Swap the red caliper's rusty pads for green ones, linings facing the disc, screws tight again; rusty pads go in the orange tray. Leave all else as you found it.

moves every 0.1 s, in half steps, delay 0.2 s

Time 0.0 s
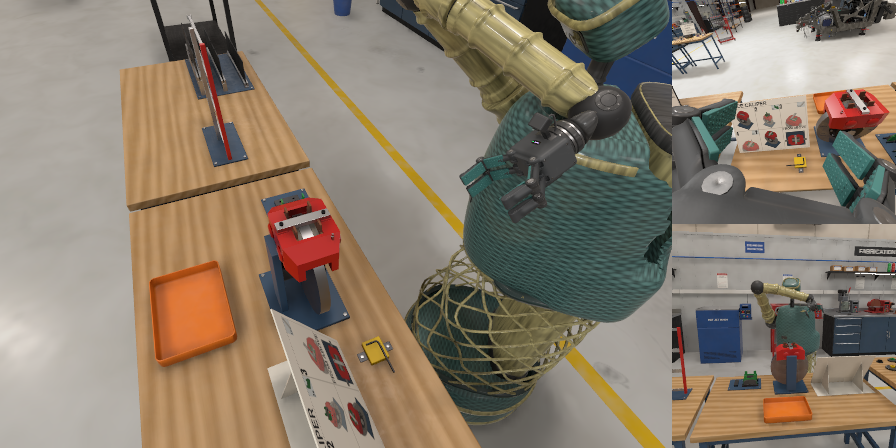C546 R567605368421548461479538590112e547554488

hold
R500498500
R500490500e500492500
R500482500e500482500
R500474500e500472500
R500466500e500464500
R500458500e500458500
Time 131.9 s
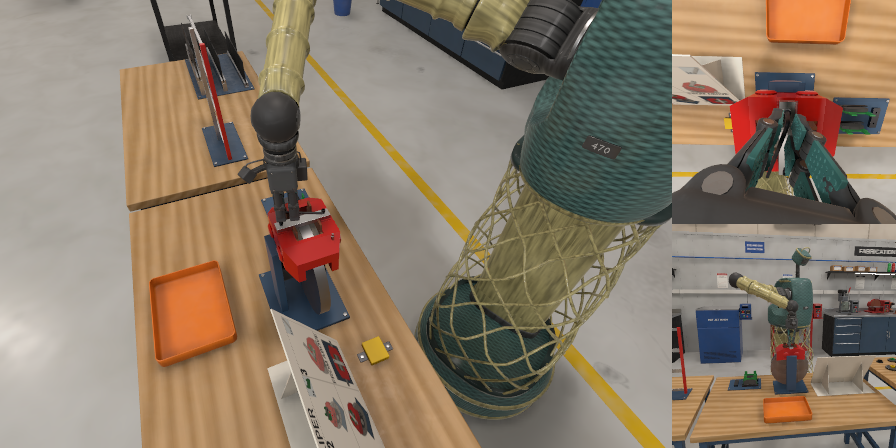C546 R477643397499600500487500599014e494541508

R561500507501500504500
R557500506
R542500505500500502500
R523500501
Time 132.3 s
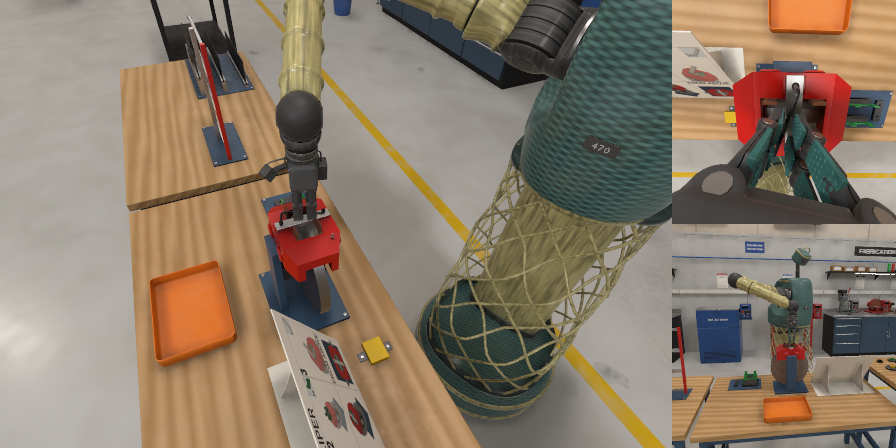C546 R487643398497600500487500599014e495542510

R508500500
hold
hold
R502498498500500500486
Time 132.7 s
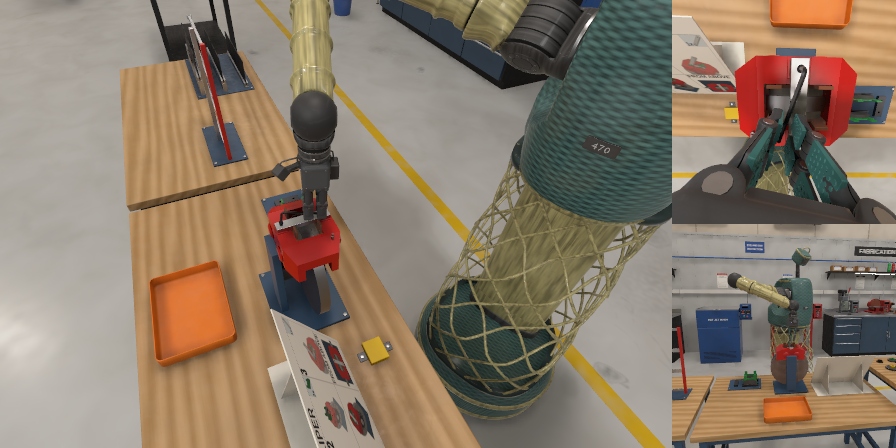C546 R491643399497600500487499599014e495542510

hold
hold
hold
hold
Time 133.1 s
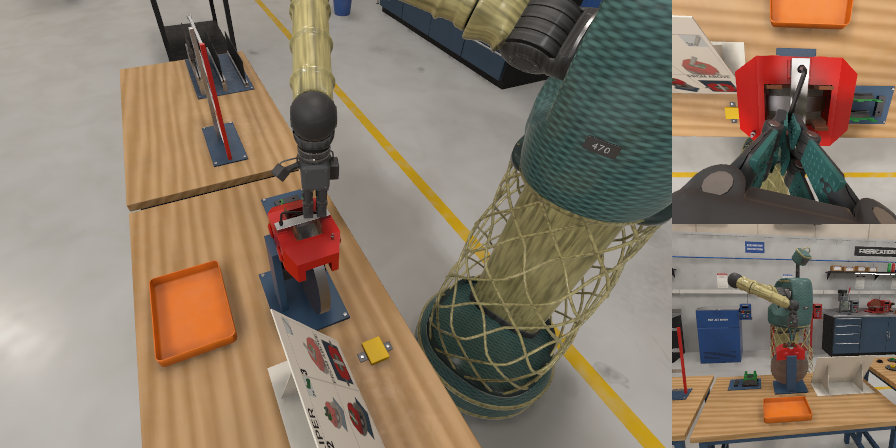C546 R491643399497600500487499599004e495542510

hold
R493498524499464496500
R484496547501426494500
R475496555501412496500
R468498550502412500500
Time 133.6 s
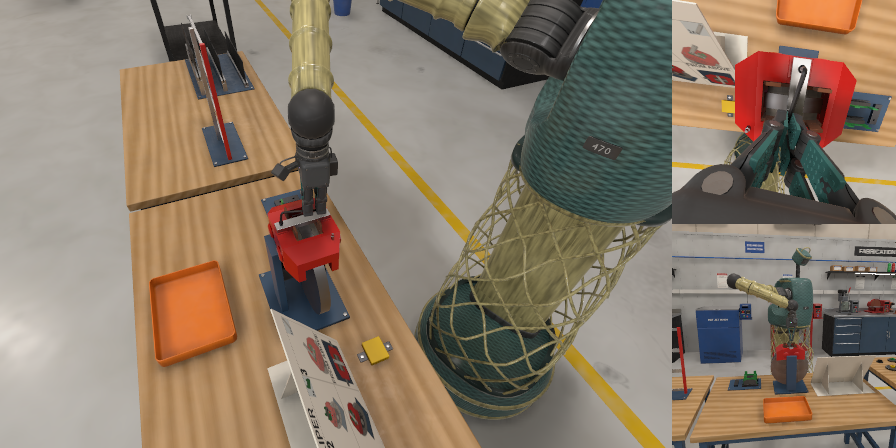C546 R490643404500600499462500592004e498546517

R460500542502414502500
R456500532502414502500
R450498526502412502500
R446498516500412502500
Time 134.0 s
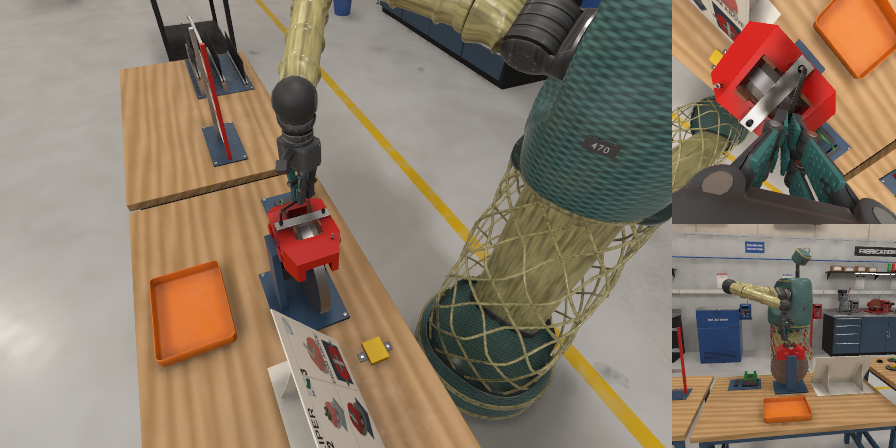C546 R481642413501600500413501550004e501554527

R443500509498412502500e497508497
R440500499498410502500
R442498487500408502500
R444498478500408502500
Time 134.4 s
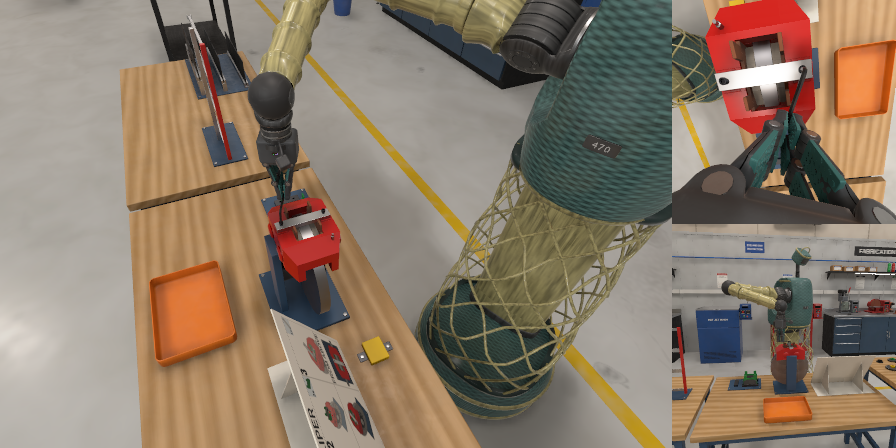C546 R469642416501600500401501486004e501554527

R449498466500408502500
R454498459498408502500
R462498451498410502500
R471498445498408502500
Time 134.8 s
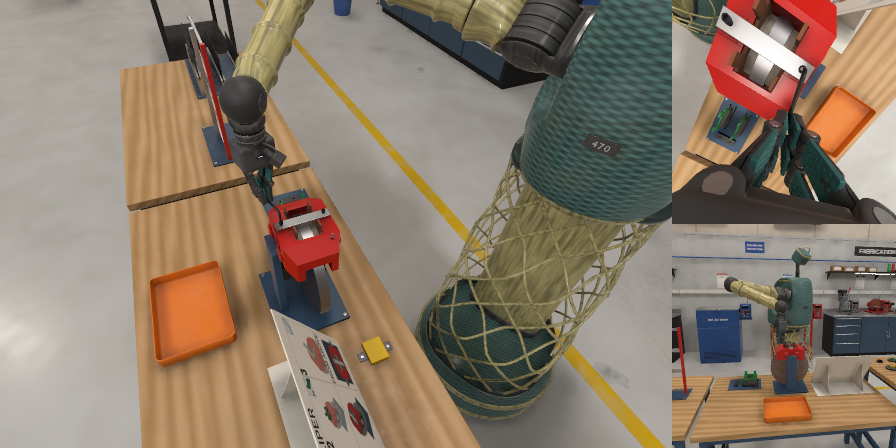C546 R459642411501600501426501432004e498549519

R482498440498408502500
R490498439498410500500
R502498438498410498500
R513498440498408498500
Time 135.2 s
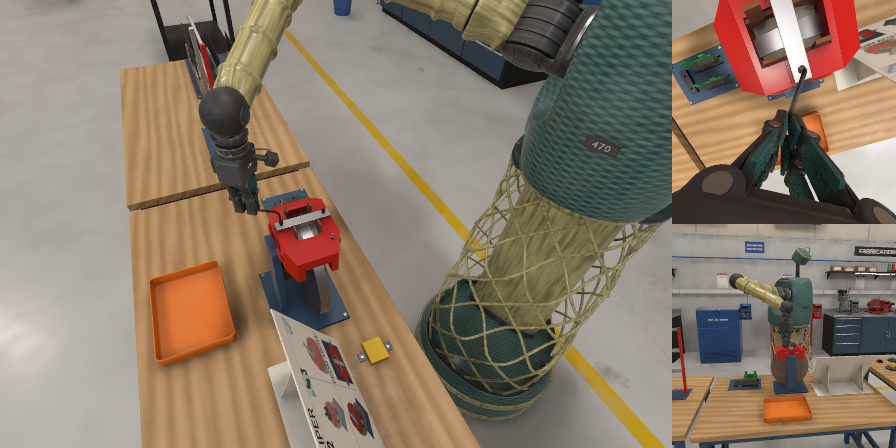C546 R452642398500600501494501400004e492542502

R524498441498408500500
R531498446498410500500
R532498458498424498500
R526498472500446498500
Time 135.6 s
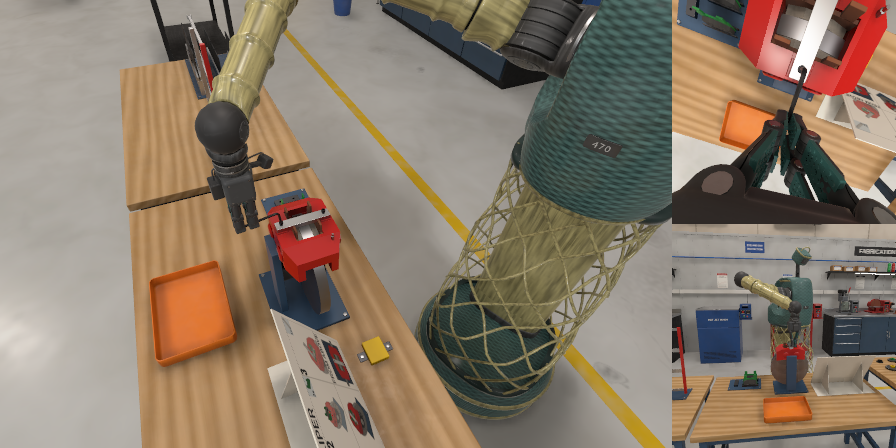C546 R455642386499600501552501415004e490540493

R517500486500468498500
hold
hold
hold
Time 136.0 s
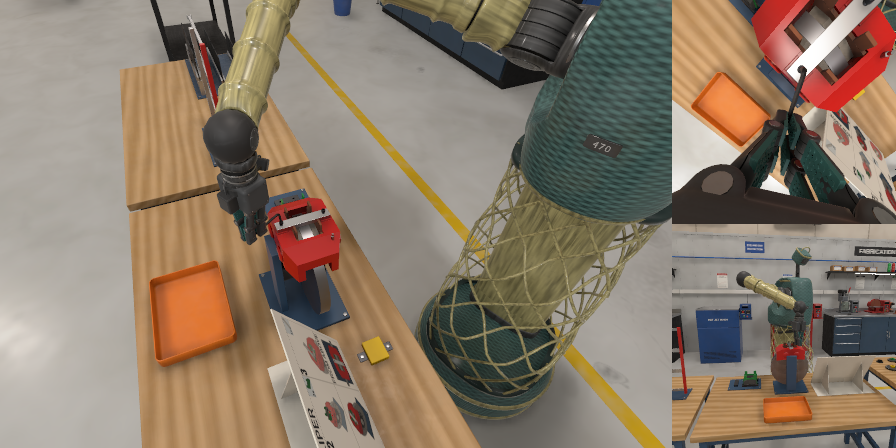C546 R460642381500600500579500438004e489540489

R502496500
R502484498
R505472497500500502500
R521470491499498504500
R538474485498496509500
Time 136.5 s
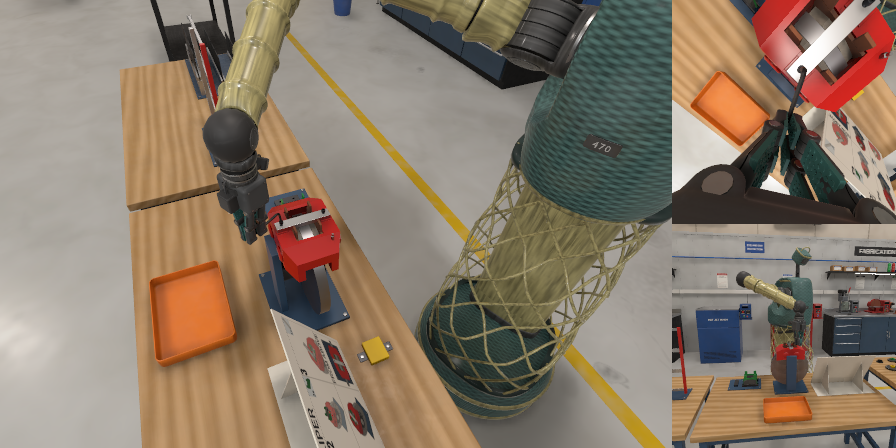C546 R460641381500600500578500438004e489540489

R560482474495494515500
R578488464495492522500e505482495
R597490456492488526500e504478483
R610488451490486529500e503472469
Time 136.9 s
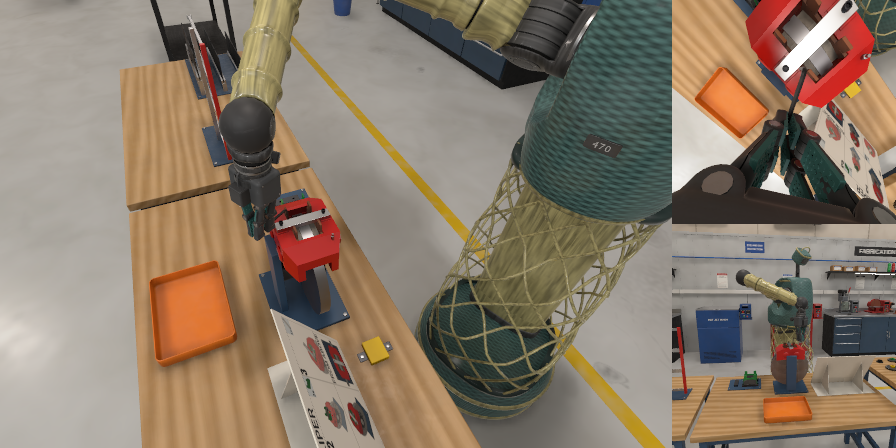C546 R469636377491600497580505441004e490535489

R613496448491486531500e498468447
R613510448493486532500e496468417
R609530449493484534500e494476391
R602546450494482536500e494492366
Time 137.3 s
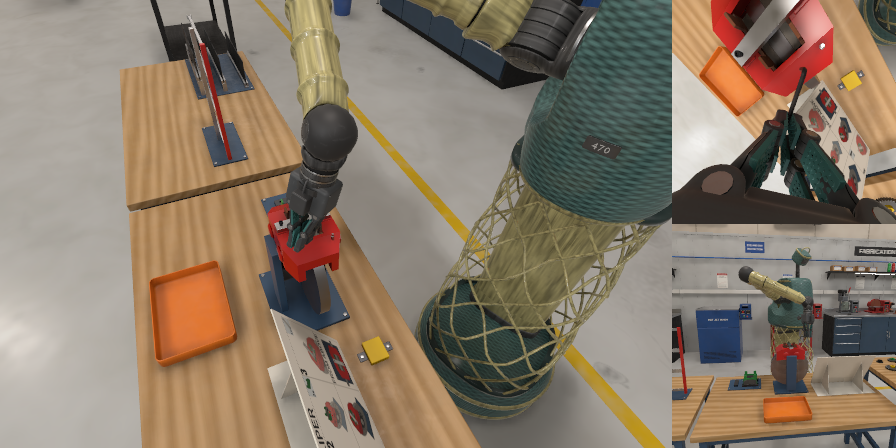C546 R492635367470595489583520448004e490529477

R594562452494482538500e495512341
R588572455497484540500e499530322
R583576459498484537500e511548313
R577574460498484537500e522560315
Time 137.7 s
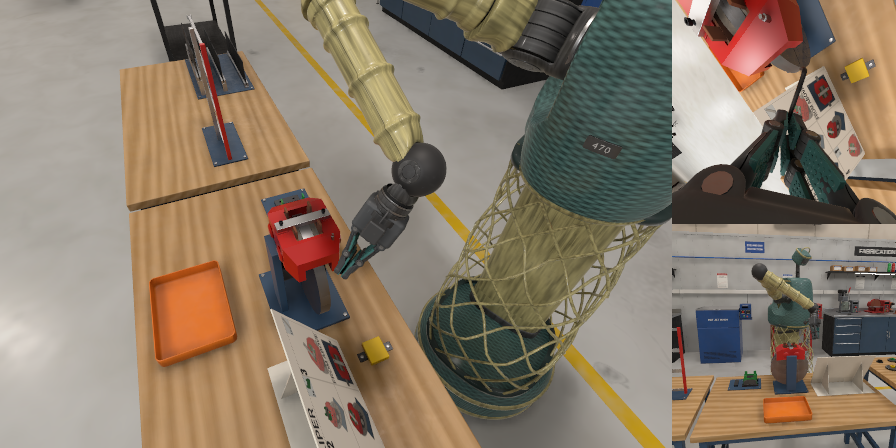C546 R511643358449584481581539456004e490528454

R572578463500482537500e536576315
R565586469504482538500e551590316
R554594476511480539500e562600330
R543604480516480542500e571608343
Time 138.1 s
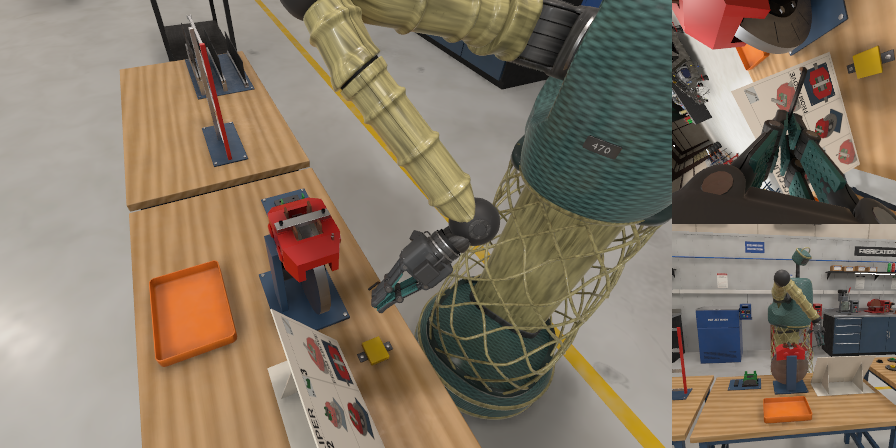C546 R528660350431567473572560464004e494541414

R532612489522480542500e581620359
R521618495526480543500e583620379
R513620501530480540500
R507624503532480540500e586620417
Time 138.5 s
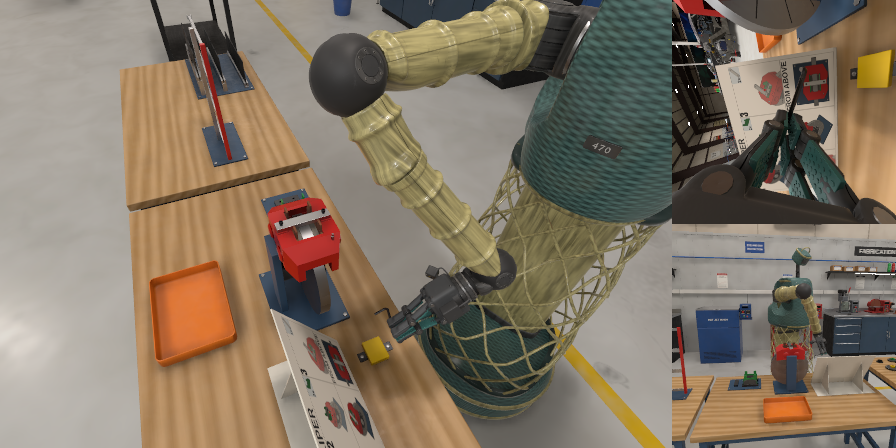C546 R539685345417544467551584484004e514570375

R505614503526484533500e590606428
R503600503517490521500e587582439
R500578502511496512500
R498554500
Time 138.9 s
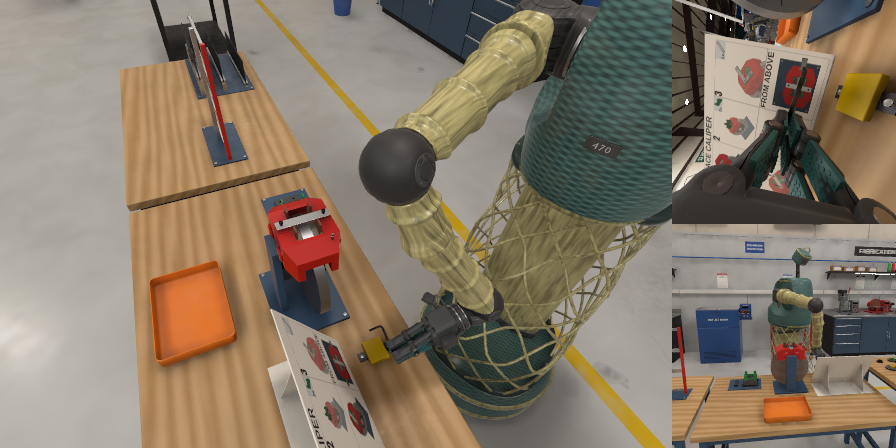C546 R540708345412528462529596505004e529589362

R497530503
R497512503
R498502500
R500500500502500500500
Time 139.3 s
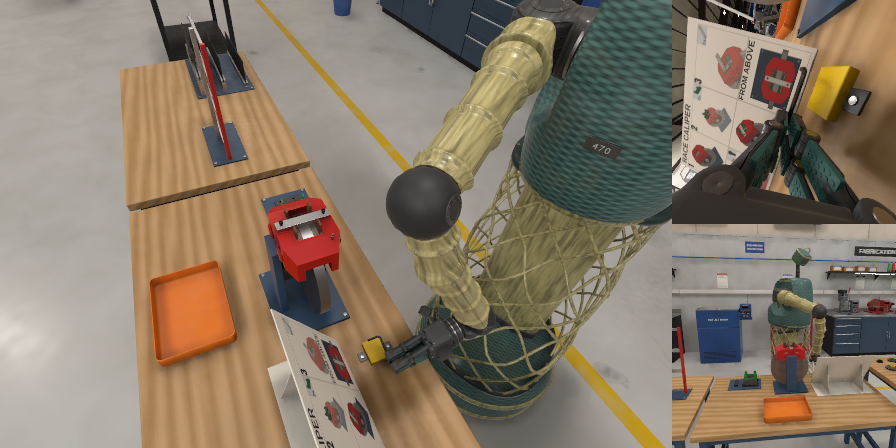C546 R540721346411525462523597510004e538599357

hold
hold
hold
hold
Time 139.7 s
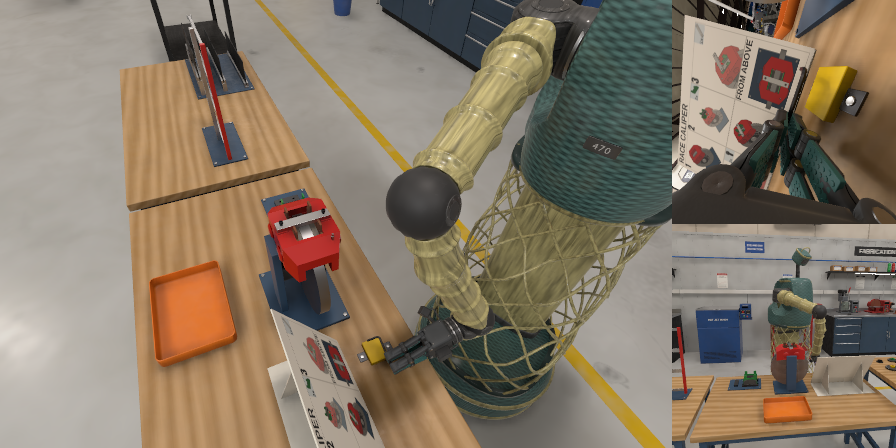C546 R540721346411526462524597511004e538599357

R502504500498496500500
R504508501498492498500
R507514505498488498500
R507518505496486499500
R505522505496488499500
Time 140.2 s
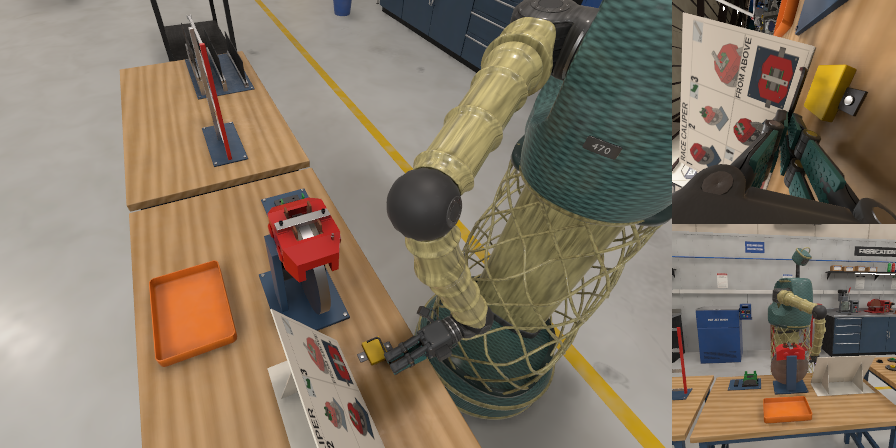C546 R540722346412526459524597510004e538600357

R502520502
R500512500
hold
hold
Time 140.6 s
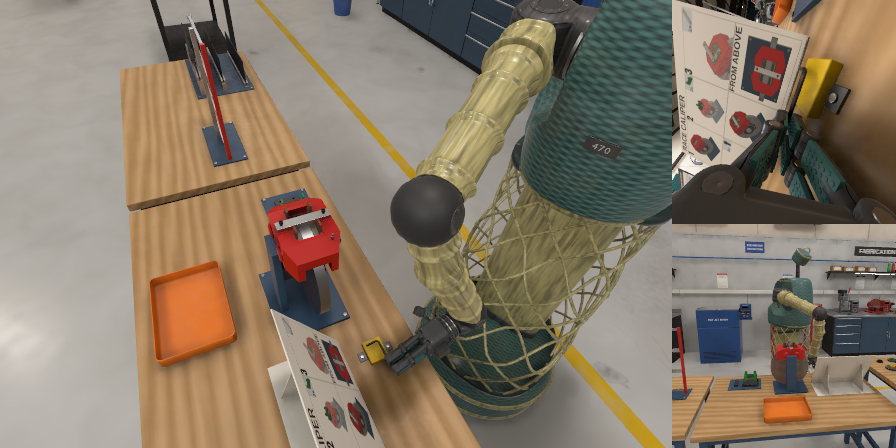C546 R541727347416525452524597510004e540604357

R502502500
hold
hold
hold
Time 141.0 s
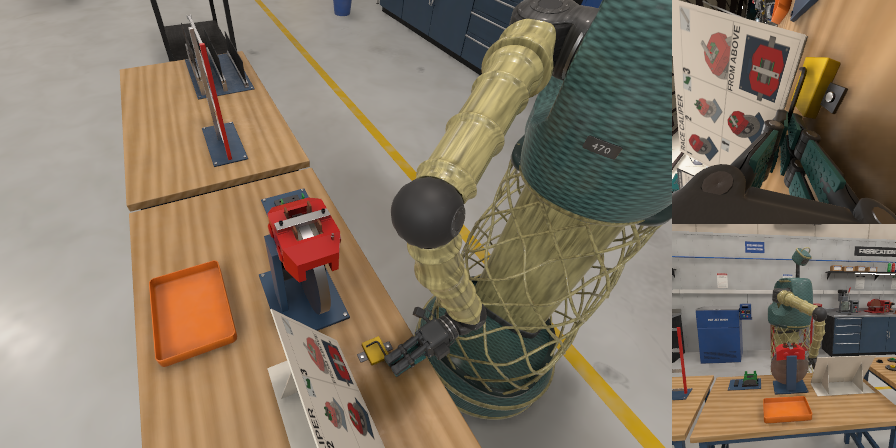C546 R541727347416525452523597510004e541604357

R500502500500500498521
hold
hold
hold
hold
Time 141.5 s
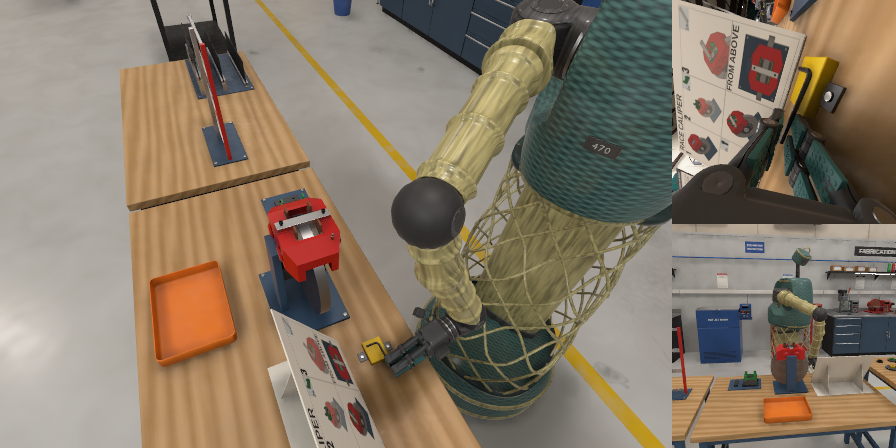C546 R542727347416525452524597510024e541604357

hold
R514498507500500500507
R529496512e504506499
R538490516502498500500e506506499
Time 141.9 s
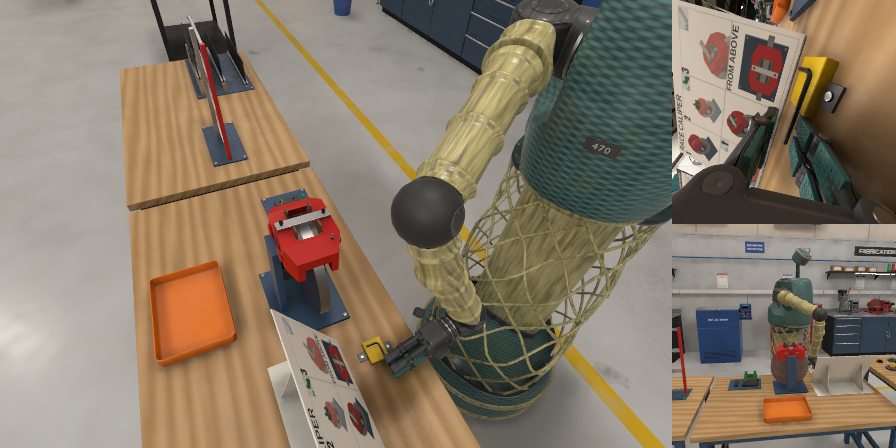C546 R542727347416525452524597510027e540604357

R536478514504498501500
R523456509508498500500
R507432505513498501500
R493408506521494503500
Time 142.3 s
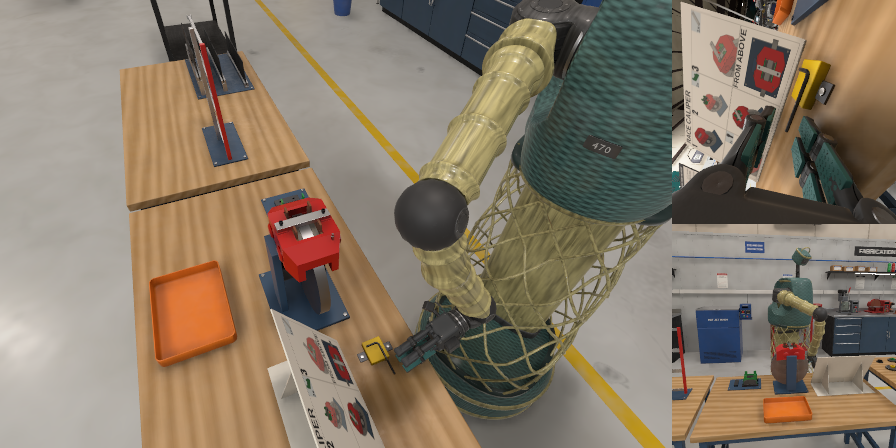C546 R549724350416526452523596513034e542605356

R483390508530490504500e489368486
R466386514538484504500e490348492
R451390521542480505500e482340510
R446394523544480506500e486334520
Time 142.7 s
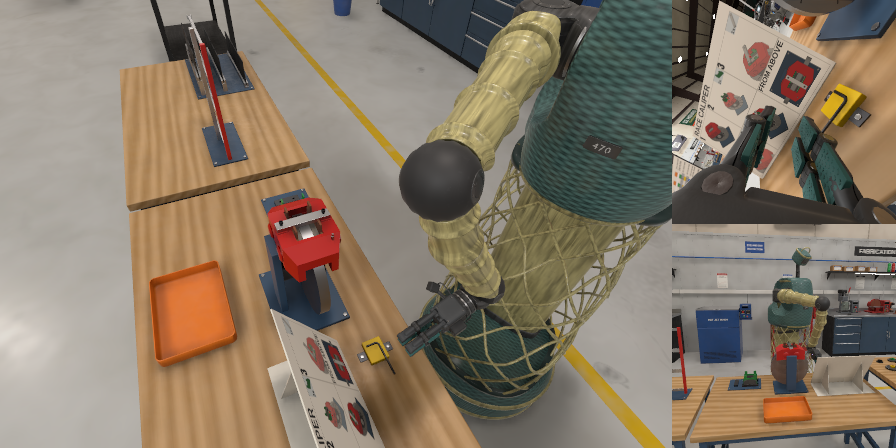C546 R547703351419534452520593531034e541584352

R446396523546480506500e501330524
R447400520544480504500e522330526
R449400520544480504500e534332533
R450404522544480504500
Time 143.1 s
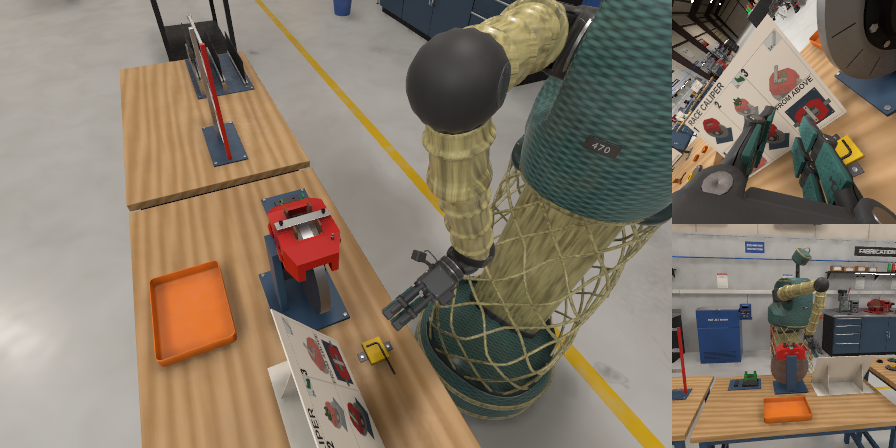C546 R536681356425546453509578562034e539549356

R448402522542480505500
R446402523542480503500e567344553
R443402529544480504500e571352562
R435402539546478504500e575364567
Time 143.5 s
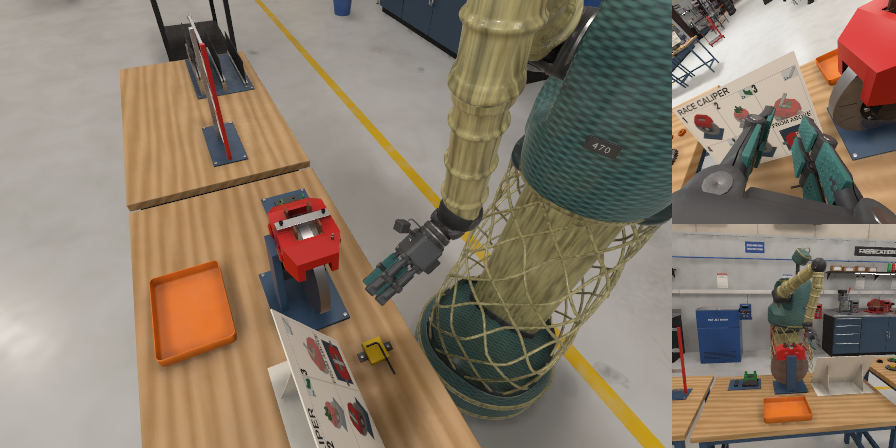C546 R523658361431559459493552585034e552505367

R426414554544478502500e559390569
R418428566539478501500e532414571
R415450579533478501500
R411466586529480500500e497470540
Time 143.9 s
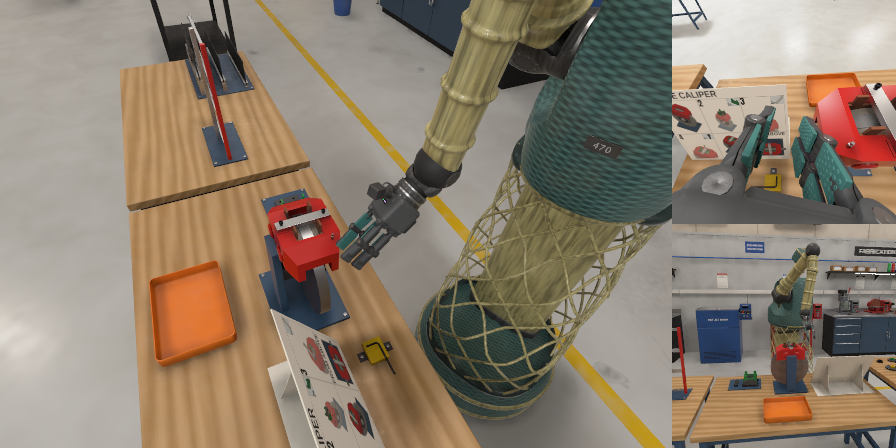C546 R508639372435569467476522595034e563481382

R413478589524484499500e489486525
R422486583522486499500e481500515
R435504574516488500500e459514511
R449524565510492500500e455532492
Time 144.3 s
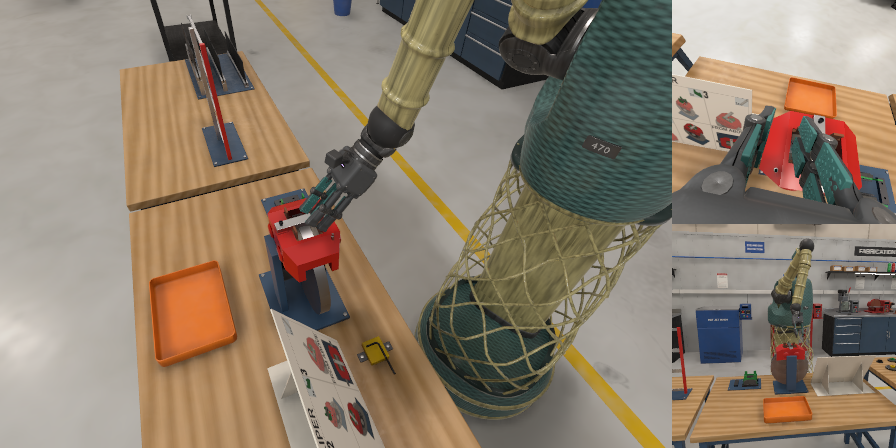C546 R492634388440575472465507593034e560476389

R469532544e467542473
R486528522502500502500e479536472
R499514506e490520482
hold
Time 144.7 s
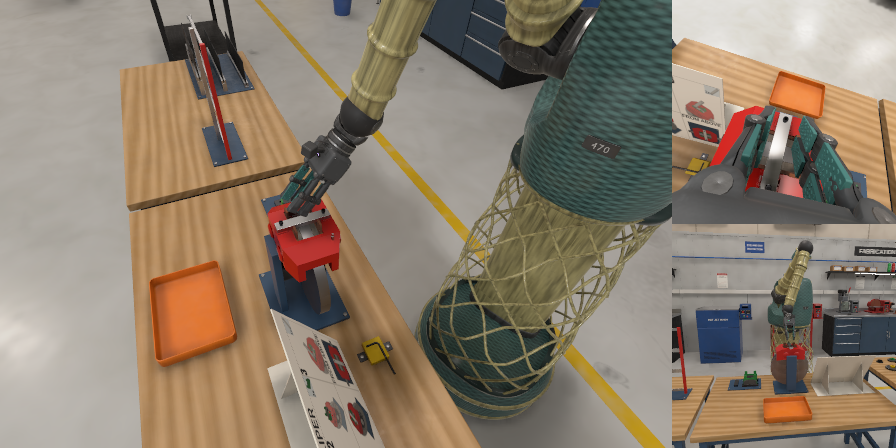C546 R482639400442577473459501591034e551483388

hold
hold
hold
hold
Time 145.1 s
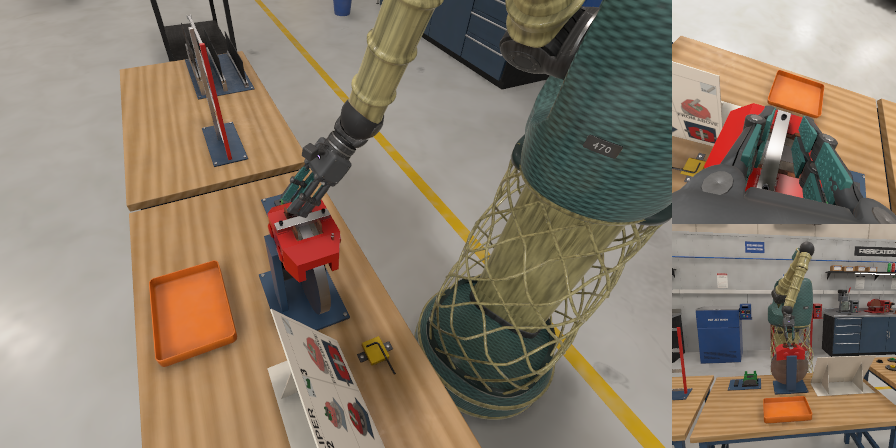C546 R482640401441576474460500592034e550484387

hold
hold
hold
R502508500
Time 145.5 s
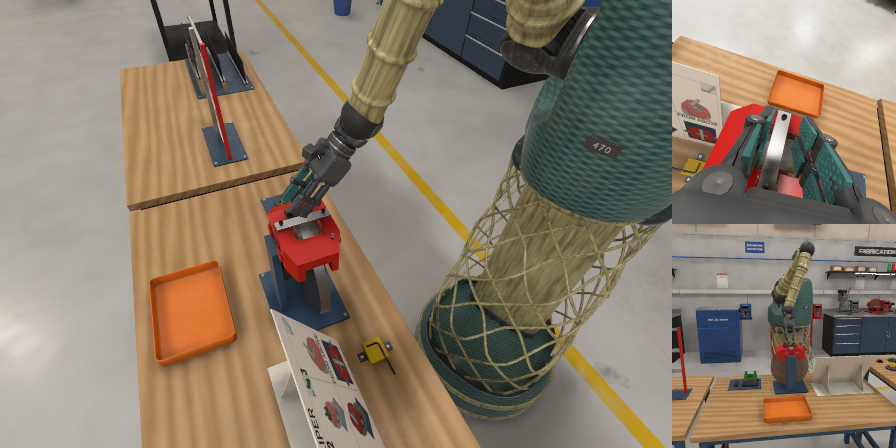C546 R482640401441576474460500592034e550484387

R506518501
R509528502
R509536502502500500500
R504532501
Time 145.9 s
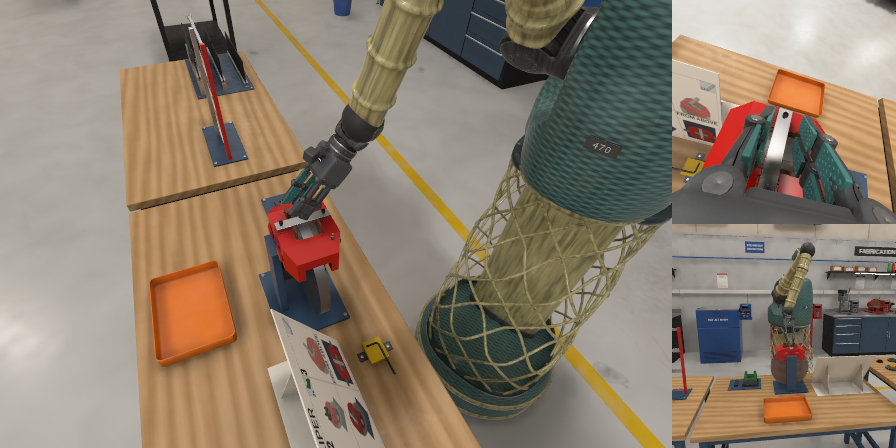C546 R483643401441576474460500592034e550486386

R502524502
R502510502
hold
R500500500
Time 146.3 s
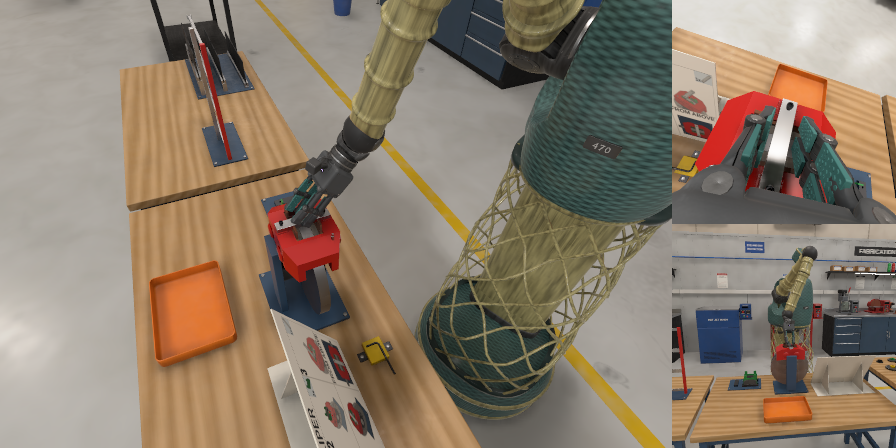C546 R483649401441577474460500592034e547492381

Re495496507
hold
hold
R502498500500500500466
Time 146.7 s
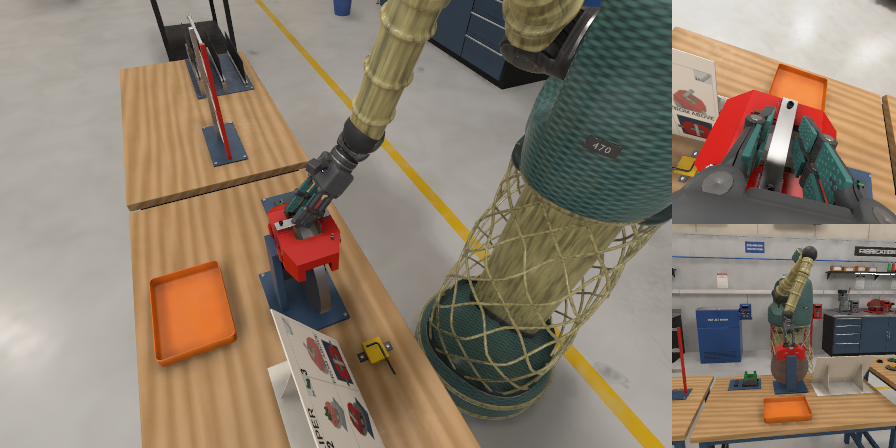C546 R483649401441577474460500592034e546493381

hold
hold
hold
hold
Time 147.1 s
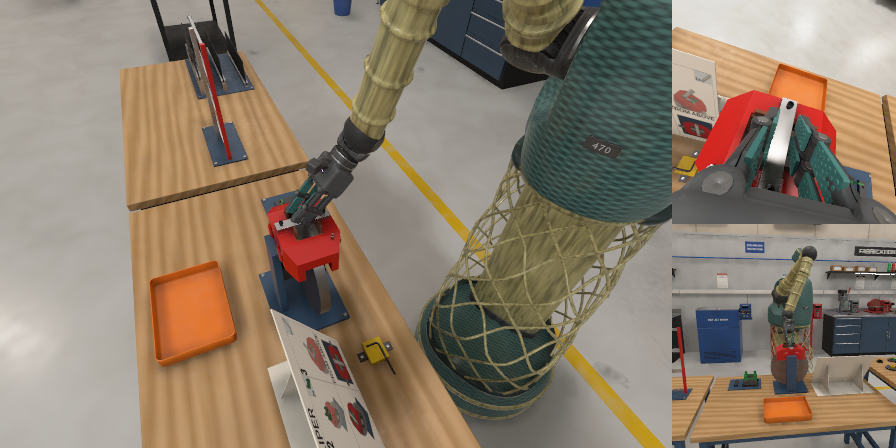C546 R484649401441577474460500592023e546492382

hold
R500486500
R500470500
R498450498
R492436500e531440544
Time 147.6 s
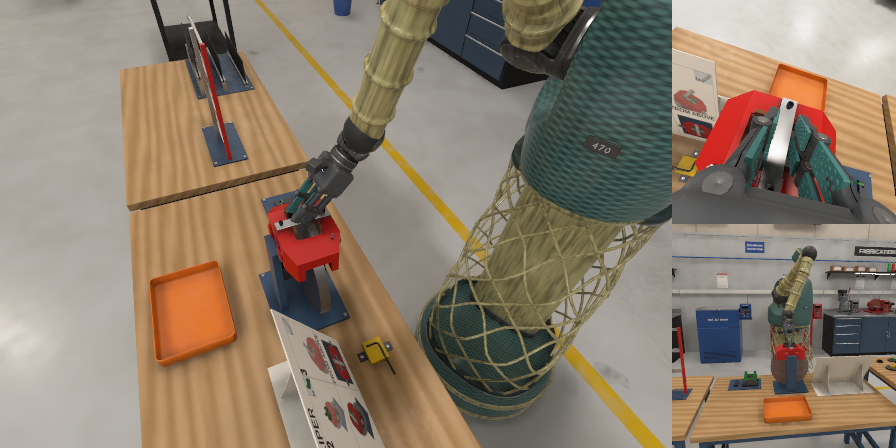C546 R483648401441577474460500592023e547492382

R479442509500496500500e510444561
R464460522500490500500
R443482537500484500500
R429498549500480500500
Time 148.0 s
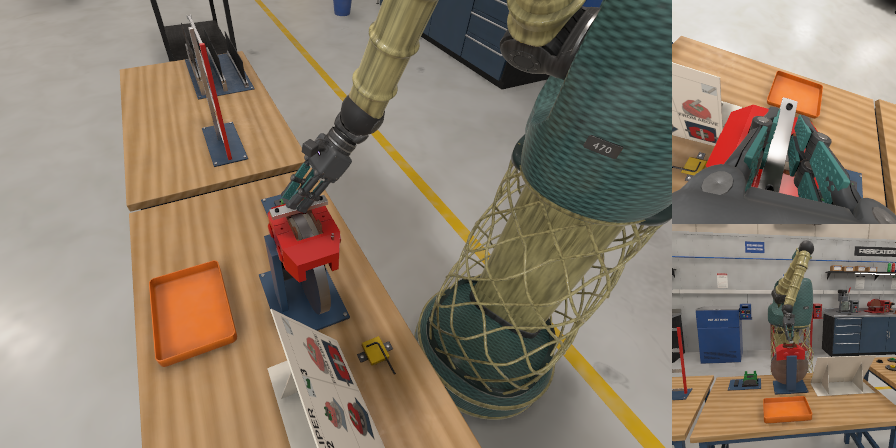C546 R481635402442577473458499591023e550479394

R415504560500476500500e419510586
R407504568498474500500e418516599
R403510571500474500500e412522620
R403524571500474500500e413532624
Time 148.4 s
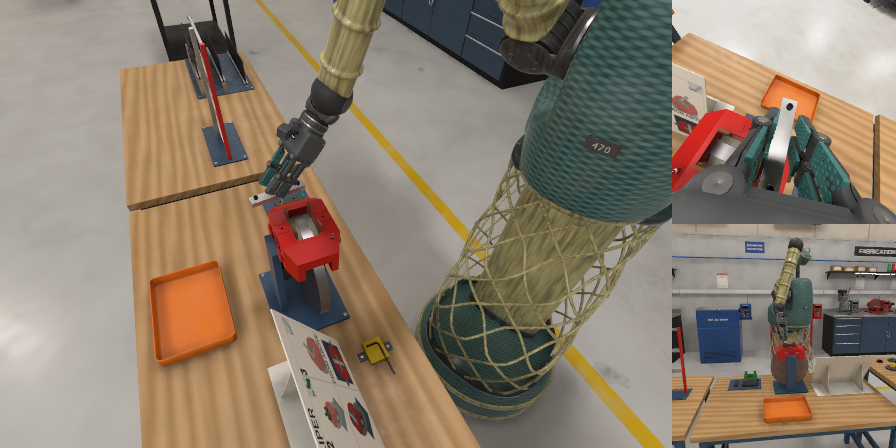C546 R467635411446577466446500584023e538479408

R411548567500476500500e410554600
R424572556500478502500e412576573
R445594539500484502500e417592539
R466612524500490502500e422604518
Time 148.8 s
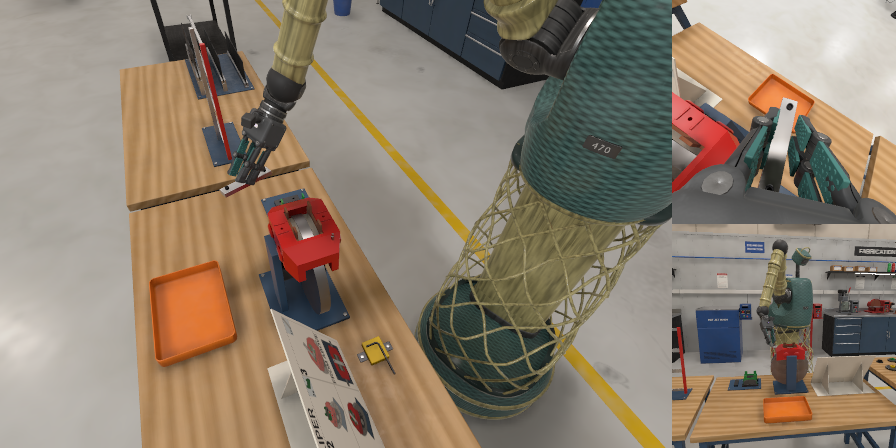C546 R444643427455577455429501571023e513490436

R486618509500496502500e430606499
R498624502e439608491
R503626497e446612488
R505626497e452614488
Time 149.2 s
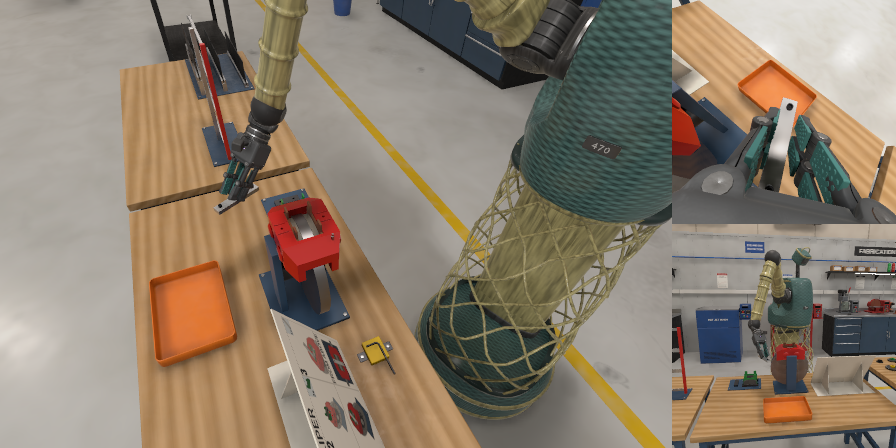C546 R437667432458577452425500566023e498513438

R505626497500500500500e458616487
R505626497e464618488
R505626497e471620488
R507620496e478618484
